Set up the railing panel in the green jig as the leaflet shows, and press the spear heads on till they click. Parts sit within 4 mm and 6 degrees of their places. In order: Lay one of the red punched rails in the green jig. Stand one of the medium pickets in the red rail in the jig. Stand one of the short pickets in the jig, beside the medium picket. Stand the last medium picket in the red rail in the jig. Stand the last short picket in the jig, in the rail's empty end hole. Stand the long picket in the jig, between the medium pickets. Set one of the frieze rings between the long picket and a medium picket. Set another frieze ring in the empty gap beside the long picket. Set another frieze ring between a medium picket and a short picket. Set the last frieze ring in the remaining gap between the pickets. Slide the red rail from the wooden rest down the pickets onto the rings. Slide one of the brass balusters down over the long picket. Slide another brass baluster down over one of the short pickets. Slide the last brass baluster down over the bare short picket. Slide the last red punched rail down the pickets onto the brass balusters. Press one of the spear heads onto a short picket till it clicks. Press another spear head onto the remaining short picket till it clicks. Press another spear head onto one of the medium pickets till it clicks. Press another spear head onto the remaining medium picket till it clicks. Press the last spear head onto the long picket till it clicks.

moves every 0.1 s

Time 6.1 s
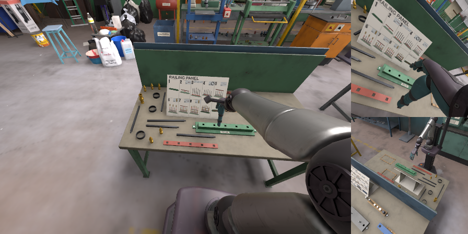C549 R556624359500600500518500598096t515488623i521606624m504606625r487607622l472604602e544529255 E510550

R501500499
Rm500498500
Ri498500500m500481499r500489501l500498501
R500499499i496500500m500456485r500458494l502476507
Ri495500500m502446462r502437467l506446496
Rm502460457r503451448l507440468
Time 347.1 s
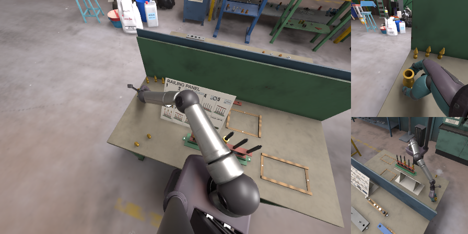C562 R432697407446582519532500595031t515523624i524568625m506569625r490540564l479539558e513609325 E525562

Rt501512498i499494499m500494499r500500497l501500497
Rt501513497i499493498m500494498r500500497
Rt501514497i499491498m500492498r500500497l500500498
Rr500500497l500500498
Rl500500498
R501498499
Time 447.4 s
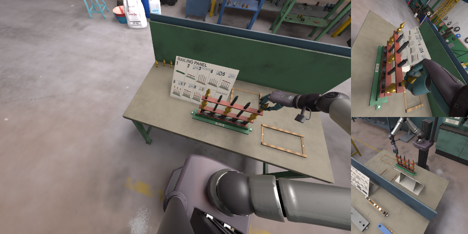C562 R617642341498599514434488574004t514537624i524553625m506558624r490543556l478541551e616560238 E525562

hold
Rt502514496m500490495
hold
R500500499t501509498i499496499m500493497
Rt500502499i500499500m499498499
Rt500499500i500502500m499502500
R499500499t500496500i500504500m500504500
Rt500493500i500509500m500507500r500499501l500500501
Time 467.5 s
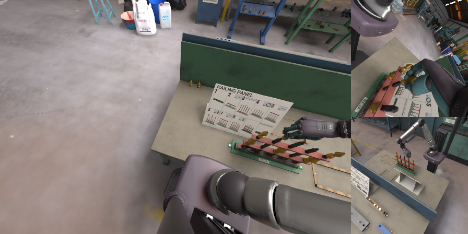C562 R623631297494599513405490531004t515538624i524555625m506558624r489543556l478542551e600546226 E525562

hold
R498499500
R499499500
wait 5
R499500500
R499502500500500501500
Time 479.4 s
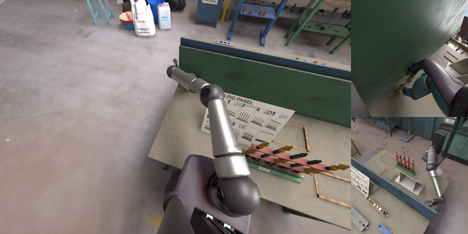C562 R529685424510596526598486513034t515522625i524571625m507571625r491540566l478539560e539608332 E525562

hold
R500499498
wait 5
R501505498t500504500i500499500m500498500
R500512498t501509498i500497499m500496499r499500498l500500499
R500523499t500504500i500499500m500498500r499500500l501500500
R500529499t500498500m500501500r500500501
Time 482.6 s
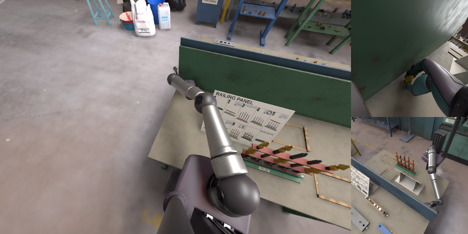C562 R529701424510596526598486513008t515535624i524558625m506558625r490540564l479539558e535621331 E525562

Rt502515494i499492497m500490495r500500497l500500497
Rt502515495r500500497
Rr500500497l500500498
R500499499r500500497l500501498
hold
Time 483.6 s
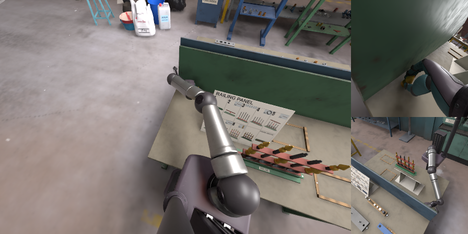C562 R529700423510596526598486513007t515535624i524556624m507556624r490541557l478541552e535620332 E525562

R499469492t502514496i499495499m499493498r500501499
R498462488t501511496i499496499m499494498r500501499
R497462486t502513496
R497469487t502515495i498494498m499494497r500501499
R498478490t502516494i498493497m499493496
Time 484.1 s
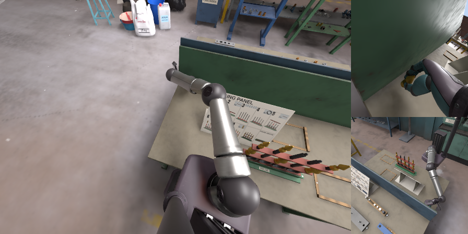C562 R528686420510596526598486513007t515535624i524557625m506556625r490542556l478542551e541606332 E525562

R499488494
Rm500493497
Rm500494498
hold
hold
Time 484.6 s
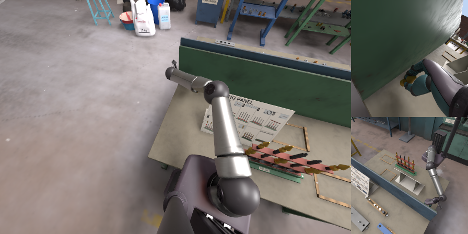C562 R528684418510596526598486513005t516536624i523556625m507555624r490543556l478542551e542603332 E525562

hold
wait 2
E494499
E475495
E446490
E412484
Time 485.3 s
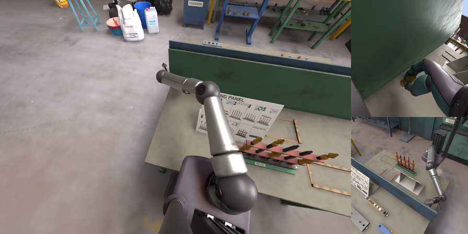C560 R504684420507596527596486525005t516536624i523556625m507555624r490543556l478542551e530603336 E517561

E382479
E359474
E344471
E340470
E345472
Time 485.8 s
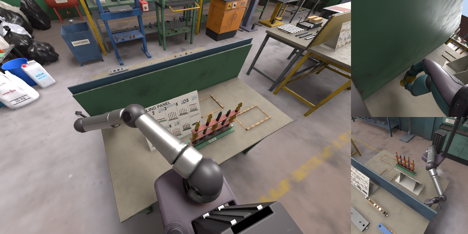C553 R388686380488596525559486579005t516536624i523556625m507555624r490543556l478542551e460605330 E479553

E361475
Rt500515495i499493498 E385479
R502498500 E416485
hold
hold
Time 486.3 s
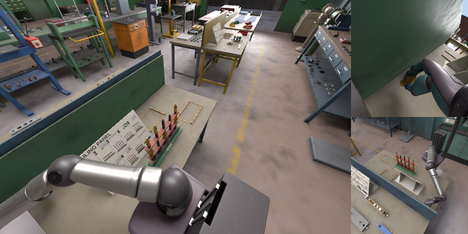C547 R325688290476596514504486599005t515536624i524556625m507555625r490543556l478542551e412607289 E445547

hold
hold
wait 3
R503495502499501500500
R506491505499502501500
R511483512497504501500
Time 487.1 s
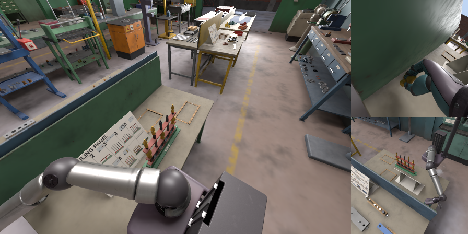C547 R324687287476596514503487599005t515536624i524556625m507555625r490543556l478542551e412606289 E444547

R515475518496506502500
R522466525495509503500
R527458530494510504500
R533453534493511504500
R536450536493511504500
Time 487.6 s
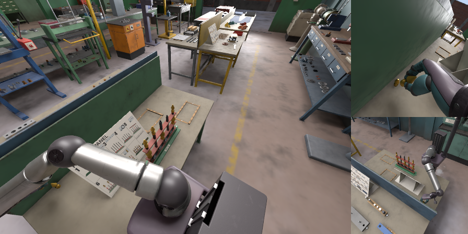C547 R333673298473596510516495599005t515536624i524556625m507555625r490543556l478542551e418591303 E444547

R539450536493510504500
R541451536493509504500
R543453536493507503500e544458540
R545454536494506503500
R547457535494505502500
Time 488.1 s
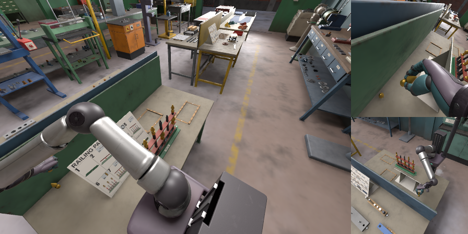C547 R350653313468595504528506596005t515536624i524556625m507555625r490543556l478542551e435572320 E444547

R550459535495504502500
R552462535495503501500
R554465535495503501500
R556468535496502500500
R557471534496502499500
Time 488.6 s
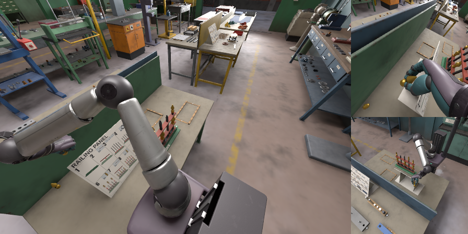C547 R369639326465594499533513594005t515536624i524556625m507555625r490543556l478542551e460555329 E444547

R559475534497502498500t502515494e562475503
R560478534497503497500
R560481534497504496500
R560482534497505495500
R560485534497505495500
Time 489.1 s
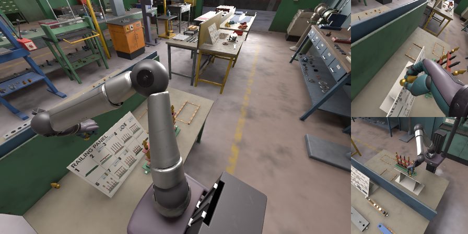C547 R396628342469595496538516591003t515537623i524557625m506554624r490543556l478542551e486545327 E444547

R561487535498506494500
R562489535498507493500
R561489535498508493500
R561491534498510493500e534494485
R561492534498511492500
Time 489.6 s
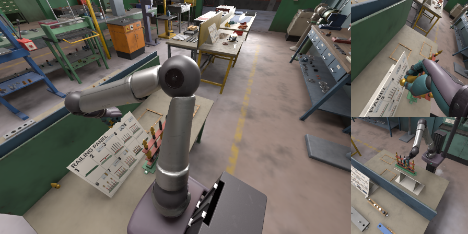C547 R422623357477597495549516586003t515537623i524557625m506553624r490543556l478542551e505540319 E444547

R562493534499511492500
R562494534499512491500
R562496534499513491500t502514495i498492497m499497498
R562497534499514490500
R561499534499514490500
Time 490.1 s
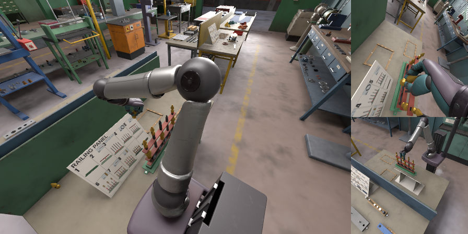C547 R449622372489599496565510575003t515537623i524557625m506553624r490543556l478542551e514539315 E444547

R562501533500514489500
R562505530500514489500
R561508528500513488500
R555513524500512488500
R548517519501510489500
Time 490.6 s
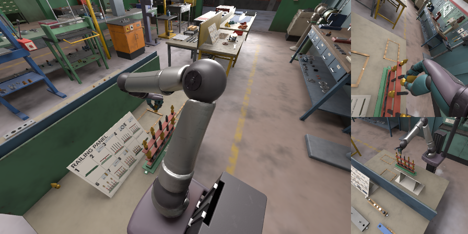C547 R475624385504600496579499561003t515537623i524557625m505553623r490543556l478542551e517541316 E444547

R537520514501508491500
R527522509501505493500
R517520505500503495500
R509518501t501513495i498491496m501498499
R503512500
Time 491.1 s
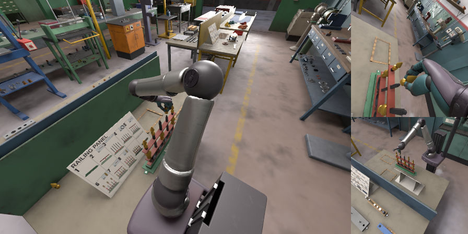C547 R487633389514599495583491554003t515537623i524557625m506553624r490543556l478542551e518544322 E444547

R501508499
hold
hold
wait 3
R500499498
R499500498
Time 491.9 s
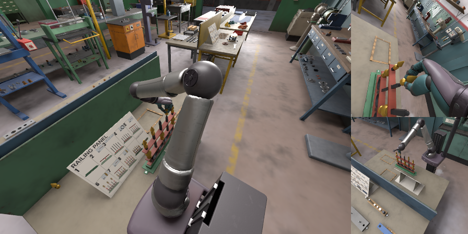C547 R487635389514599495583490554003t515537623i524557625m506554624r490543556l478542551e518545324 E444547

hold
hold
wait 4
R501499498i498490497m500498500
R501500497501500500500
R501503497
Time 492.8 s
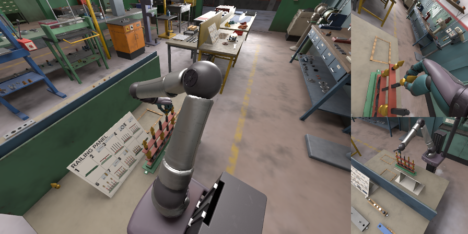C547 R487636389514599495583490554003t515537623i524557625m506554624r490543556l478542551e518545324 E444547

R501505497e502503503
R501507497501500500500e502504505
R501507498
R500507498
R500507499
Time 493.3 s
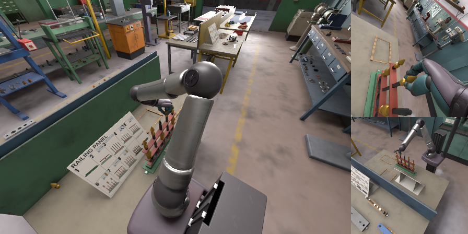C547 R487639388514599497583490554003t515537623i525556625m506554624r490543556l478542551e518546325 E444547

R500508499
R501509499
R500509499
R500509498
R500508499
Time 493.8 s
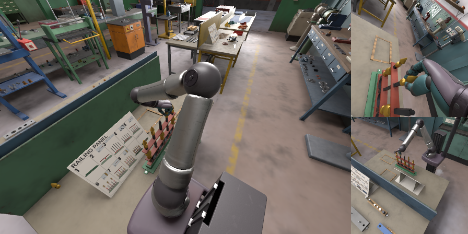C547 R487641388514599497583489554003t514537623i525556625m506554624r490543556l478542551e518547327 E444547

hold
hold
R500500500500500500500
Rt503513496i497490496
hold
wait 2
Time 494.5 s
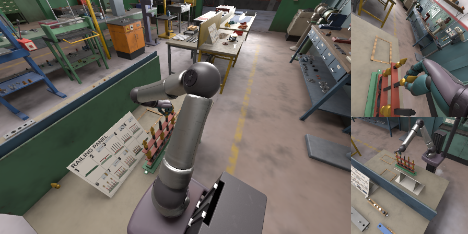C547 R487641388515599498583489554003t514537623i524556625m506554624r490543556l478542551e518547326 E444547

R500499499
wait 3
Rt503510497i498492497m500498499
Rt501503499i499497499m500499500
Rt500499500i500501500m500501500
R501500499t500497500i500503500m500503500
Rt500495500i500505500m500505500
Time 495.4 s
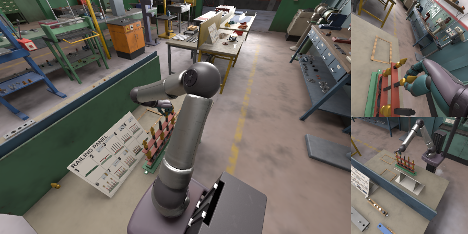C547 R487641388515599498583489554007t514535624i524558625m506555625r490543556l478542551e518547326 E444547

Rt500485500i501514500m500518500r500498504l501498502
Ri500513500m500516500r500499503l501497503
Rt501492500i499508500m500510500r500498506l500498505
hold
Rl500500503
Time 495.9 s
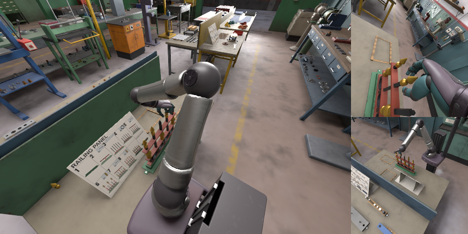C547 R487641388515599498583489554035t515522624i524572625m506572625r490540562l478539556e518547326 E444547

Rr500500502
Rr500500502l501500502
Rr500500502
Rr500500502l501500502
Rr500500502
Rl500500501
E501500
E518503
E547509
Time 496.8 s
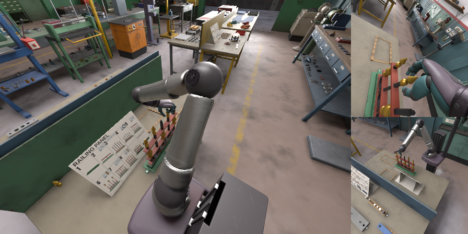C547 R492641389515599497585489551035t515522624i524572625m506572625r490540566l479539560e521547326 E446548

E581516
E607522
E616524
E606522
E577516
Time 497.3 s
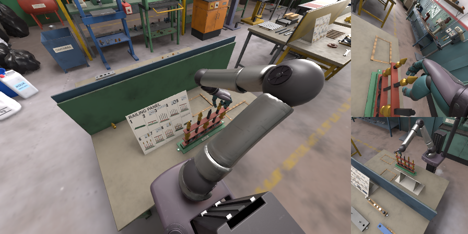C553 R573639373511599490599489501035t515522624i524572625m506572625r490540566l479539560e566545304 E476554

hold
hold
hold
hold
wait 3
R500501499
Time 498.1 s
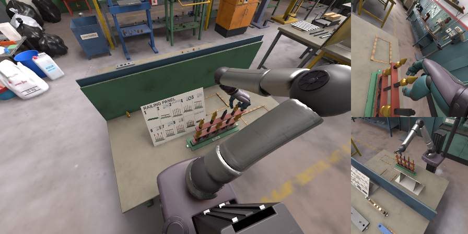C555 R587638365510599489599489491035t515522624i524572625m506572625r490540566l479539560e573544297 E482555

R499501498
R499494498499500500500
R499484498
R496473500500499500500
R492467502501498501500
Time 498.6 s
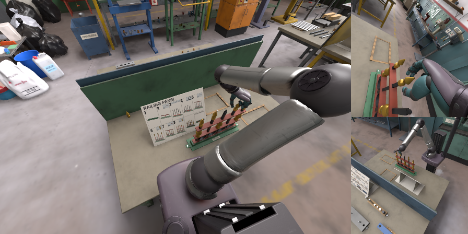C555 R586634364510599488599489491035t515522624i524572625m506572625r490540566l479539560e571543295 E482555

R483463506502496501500
R475463509502494502500
R464466513503491502500
R455471516504489503500e486492496
R446477519505488504500e488495500
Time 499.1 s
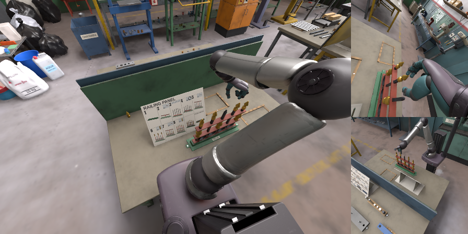C555 R575620369508599493600492501035t515522624i524572625m506572625r490540566l479539560e563537291 E482555

R440482520505487505500e491497505
R436489519505487505500
R435494518505487506500
R434500517505488507500
R434504517505488507500
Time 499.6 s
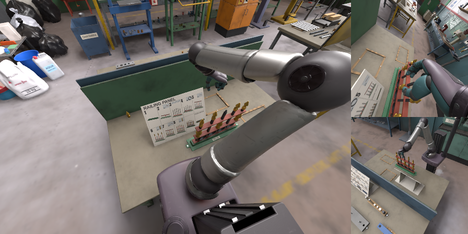C555 R548615378501600501598498519035t515522624i524572625m506572625r490540566l479539560e560537295 E482555

R435509517504489507500
R435512516504490507500
R436517516504490507500
R436519515504490507500
R437522515504491507500
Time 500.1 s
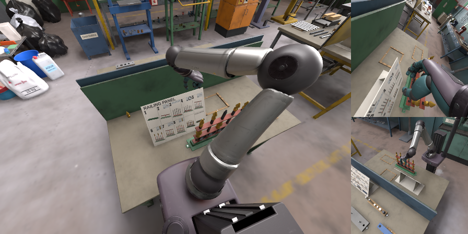C555 R520621386491599507594506534035t515522624i524572625m506572625r490540566l479539560e557541309 E482555

R438523516503492506500
R438525516503492505500
R438526516503491504500
R438528515503491503500e473526543
R439528515503491502500e469528542
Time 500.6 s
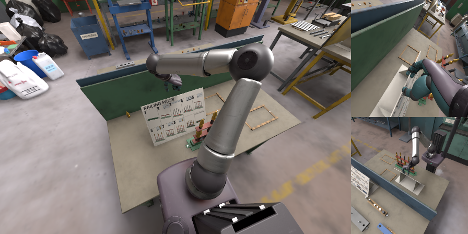C555 R492632393483598509588511546035t515522624i524572625m506572625r490540566l479539560e548550328 E482555

R439530514504492501500
R440531513504492501500
R439532510504492500500
R440533509505492499500
R440534507505492498500
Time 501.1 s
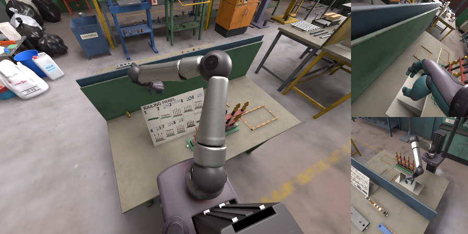C555 R469644399482598511582509556035t515522624i524572625m506572625r490540566l479539560e530562343 E482555

R441536505505492498500
R442537503505492498500
R443538501506493498500
R443539499506493497500
R443540497506493497500
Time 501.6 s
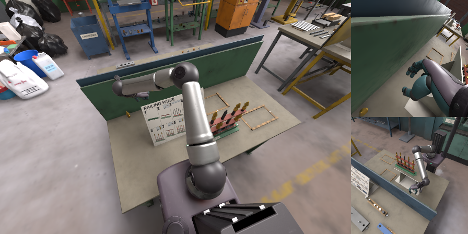C555 R441662401484597517575501566035t515522624i524572625m506572625r490540566l479539560e508577349 E482555

R444542495506493497500
R446542494506493497500
R449540494506494497500
R454537494506495497500
R461532495505496498500
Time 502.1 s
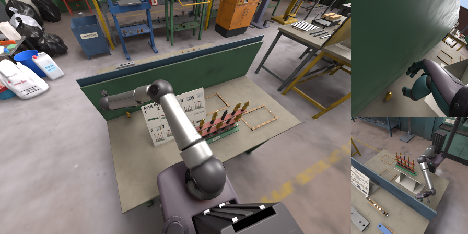C555 R420678400488597523569492572035t515522624i524572625m506572625r490540566l479539560e485594346 E482555

R469526495504496498500
R479518496503497499500
R487511497
R494505499
hold
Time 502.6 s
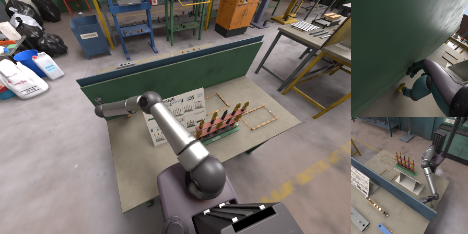C555 R408688398489596526565487575035t515522624i524572625m506572625r490540566l479539560e475604341 E482555

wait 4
R502498499
R502498500
hold
hold
hold
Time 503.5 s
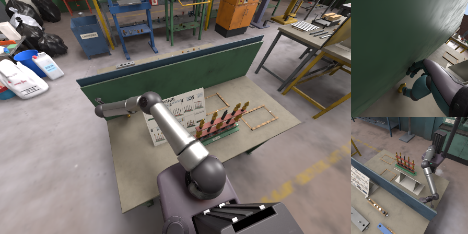C555 R408688399489596527565487575035t515522624i524572625m506572625r490540566l479539560e475604341 E482555

R502499499
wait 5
R501505499t500502500i500499500m500499500
R501512500t501513498i499493499m500494499r500500498l500501498
R501522500t500504500i500498500m500498500r499500500l500500499
R501529500t501514497i499492499m500493498r500500498l500500498
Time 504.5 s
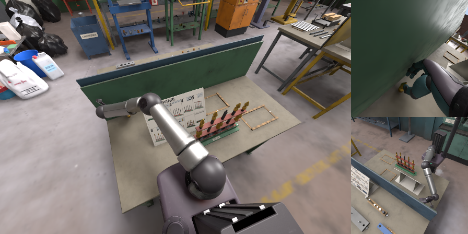C555 R408691399489596527565487575024t516529623i523567625m506568624r490540565l478539558e474606341 E482555

R501531499t499494502i501502501m500502501r500500501l500500501
R501527499
R501520499
R502513499i500502500
R502507500t500499500
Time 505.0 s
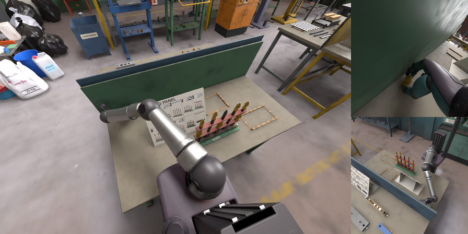C555 R408702399489596527565487575031t515524625i524569626m506570625r490540566l478539559e472614340 E482555

hold
R501500500
hold
hold
Rt500506500i500495500m500495500
hold
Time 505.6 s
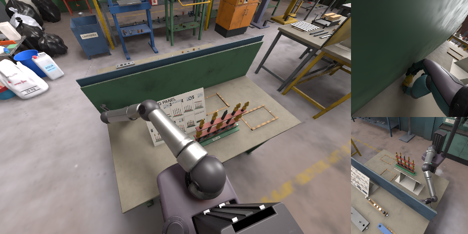C555 R408703399489596527565487575026t515527625i524567626m506567625r490540566l478539559e472615340 E482555

Rt500506500i500494500m500495500
Rt500505500i500494500m500495500
Rt500505500i500494500m500495500
Rt500505500i500494500m500495500
Rt500506500i500494500m500495500
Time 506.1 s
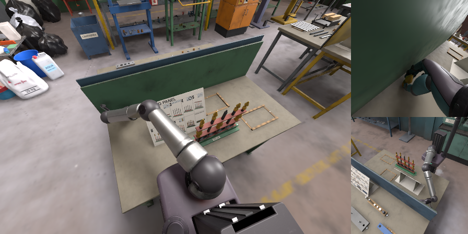C555 R408703399489596527565487575012t515533625i524560626m506560625r490540566l478539559e472615340 E482555

Rt500500499i500499500m500495500
Rm500497500
Rt501510497i499494498m500497498
Rt501517495i498491497m499494496r500500497l501500498
Rt502521493i498489496m499492495
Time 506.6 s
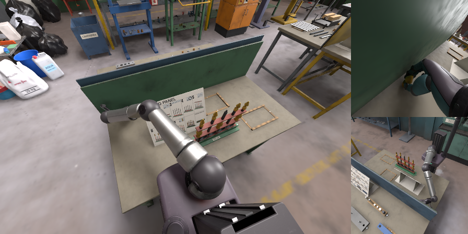C555 R408703399489596527565487575008t515534624i524557626m506558625r490540565l478539559e472615340 E482555

Rt502519494i498491497m499491496r500500497l501501497
Rr500500497
Rr500500497l501500498
Rr500500497l500500498
hold
Rr500501497l500500498
R501497499
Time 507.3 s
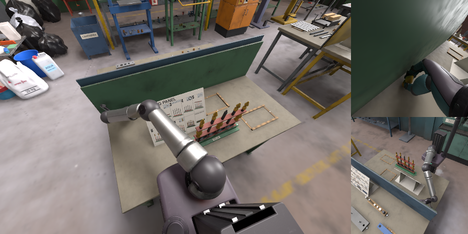C555 R408703399489596527565487575007t514535624i524557626m506558625r490541558l479540554e472615340 E482555

R501494499r500501498l500501498
R502488498
R503479496
R506470493r499501499l500501499
R508461490500499500500
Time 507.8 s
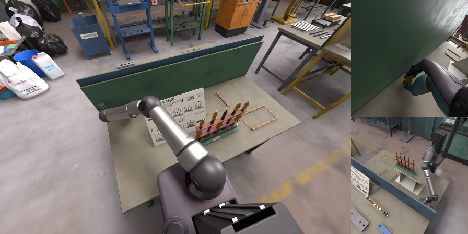C555 R409696397489596527565487575007t514535624i524556626m506558625r490542557l478542552e474610341 E482555

R515455490499498501500e523462512
R522451491497497502500t503519493r500501499
R531450495496496502500
R539448498494495503500
R546449501493495503500
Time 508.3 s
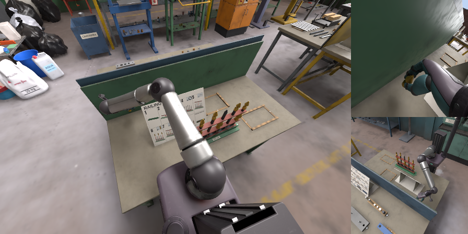C555 R420675395484596521561493579007t514535624i524557626m506558625r490543556l478542551e488590347 E482555

R551449502492495504500
R554451502492495503500
R555452502493495503500
R557453502493496502500
R558455502494497502500
